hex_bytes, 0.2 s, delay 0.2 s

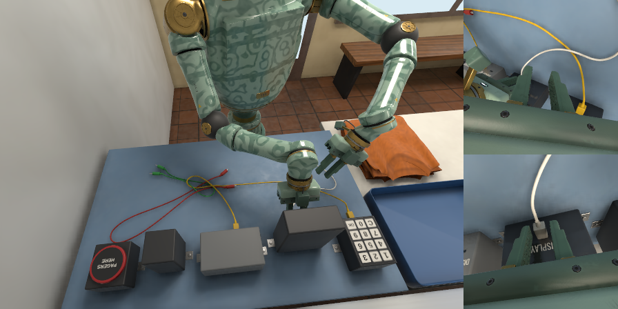R 184 657 242, 5 89 -46, 100 -1 9, 28. L 283 600 368, -49 83 -27, 87 46 -17, 26. Base. Camera 709, -2 80 59, 100 2 0

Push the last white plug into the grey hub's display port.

8717046FF7BA81B76ABF38A179483280E8D999DC3D800800800
